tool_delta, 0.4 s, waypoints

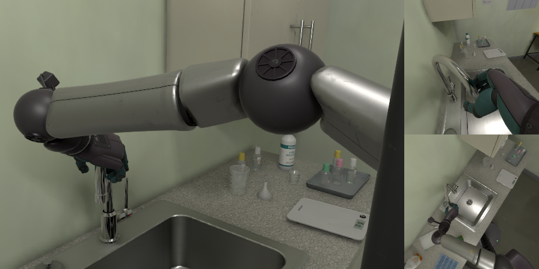R -205 288 722, -33 77 55, 86 0 52, 28, tips 15 25 124, 21 68 126, 4 69 125, -13 69 121, -28 71 109. Camera 1477, 1 28 96, 100 -4 0

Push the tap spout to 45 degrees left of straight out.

R493527495504495494504t500499500i500502500m501502500r500502500l500502500
